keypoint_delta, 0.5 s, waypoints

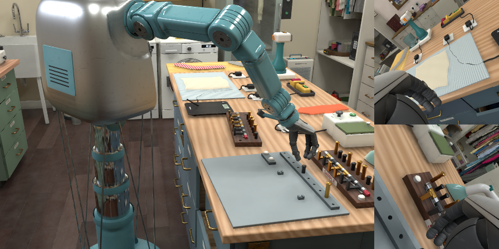R 372 556 1106, 8 98 -19, 93 0 37, 20, tips 15 30 124, 24 64 125, 7 65 125. L -232 409 1930, 0 100 0, -84 0 -54, 60, tips 15 -9 125, 21 -84 126, 4 -85 125. Base. Camera 632, 0 37 93, 100 0 0

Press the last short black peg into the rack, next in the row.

R503529494504501501495501498t500501500i500498500m500499500 L500500500496500497504500502t500500500i500500500m500500500 B500500500
